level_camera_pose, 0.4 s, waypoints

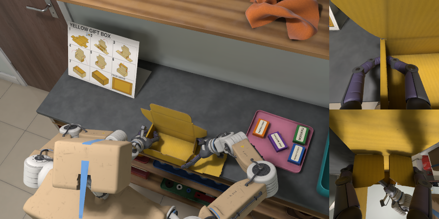R -50 1363 683, -71 68 20, -30 -3 -95, 126, tips 0 -77 144, 0 73 146. L -213 1370 796, 32 60 74, 91 2 -41, 3, tips 0 11 145, 0 -9 143. Base. Camera 1397, -9 83 56, 99 11 0
R488841421429568520470497405126t500500500i500500500 L447842449532560574591502459003t500500500i500500500 B500500500

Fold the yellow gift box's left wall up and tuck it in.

R487841421429568520470497405110t500518505i500463506 L446844448532562571590503457000t500484492i500521490
